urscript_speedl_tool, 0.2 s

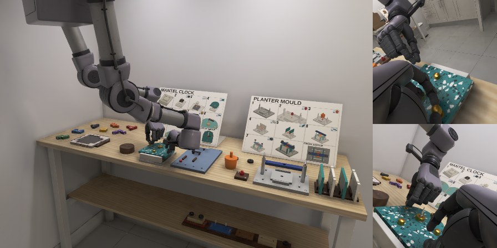R -69 436 1081, -35 83 44, -8 -50 86, 3, tips 15 34 124, 22 60 125, 5 43 75, -11 40 66, -27 37 59. L -162 458 1190, -12 98 -14, -59 4 80, 3, tips 16 -33 108, 22 -56 109, 5 -45 63, -12 -43 55, -28 -40 51. Base. Camera 511, 1 28 96, 100 -2 0

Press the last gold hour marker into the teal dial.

speedl(in_tool([0.027, 0.016, 0.019, -0.16, 0.03, -0.05]), a=5) # right
rq_move(255) # right
set_thumb([0.000, 0.026, 0.000]) # right
set_index([0.001, -0.021, 0.000]) # right
set_middle([0.000, 0.000, 0.000]) # right
set_ring([0.000, 0.000, 0.000]) # right
set_little([0.000, 0.000, 0.000]) # right
speedl(in_tool([0.000, 0.000, 0.000, 0.00, 0.00, 0.00]), a=5) # left
rq_move(255) # left
set_thumb([0.000, 0.000, 0.000]) # left
set_index([0.000, 0.000, 0.000]) # left
set_middle([0.000, 0.000, 0.000]) # left
set_ring([0.000, 0.000, 0.000]) # left
set_little([0.000, 0.000, 0.000]) # left
set_base([0.000, 0.000, 0.00])
